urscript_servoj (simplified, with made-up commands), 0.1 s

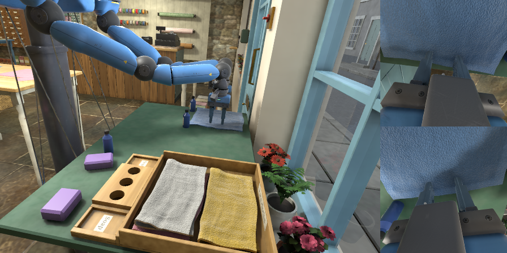R joints -18 57 39 0 -96 -69, 694 -17 811, 0 0 -100, 100 -6 0, 43. L joints -3 51 51 0 -102 -90, 703 179 811, 0 0 -100, -100 5 0, 43. Torso joints 537. Base. Camera 695 -966 1189, -12 91 -40, 99 15 6
right: servoj([-0.3139, 1.0021, 0.6781, -0.0025, -1.6785, -1.2012])
right: rq_move(138)
left: servoj([-0.0570, 0.8975, 0.8843, 0.0041, -1.7846, -1.5656])
left: rq_move(140)
set_torso([0.537])
set_base([0.000, 0.000, 0.0000])

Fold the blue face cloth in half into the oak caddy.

right: servoj([-0.3121, 0.9984, 0.6459, -0.0023, -1.6421, -1.2028])
left: servoj([-0.0595, 0.8914, 0.8579, 0.0044, -1.7503, -1.5635])
set_base([0.000, 0.000, 0.0005])
